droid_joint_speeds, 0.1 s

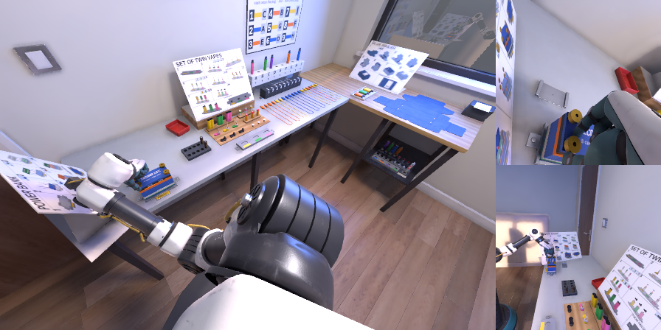R joints 26 -1 95 -28 -90 37, 534 -302 102, 0 -4 -100, 71 -70 3, 11, tips 16 29 125, 15 65 126, 7 45 69, -10 42 62, -21 41 56. Torso joints 348. Base. Head -69 47. Camera 38 -77 647, 22 -63 -74, -93 -36 3

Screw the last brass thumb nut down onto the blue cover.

[0.00, 0.00, 0.00, 0.00, 0.00, 0.00, 0.86, -0.055, 0.016, 0.000, 0.052, -0.012, 0.000, 0.000, 0.000, 0.000, 0.000, 0.000, 0.000, 0.000, 0.000, 0.000, 0.000, 0.000, 0.000, 0.00, 0.00, 0.00]
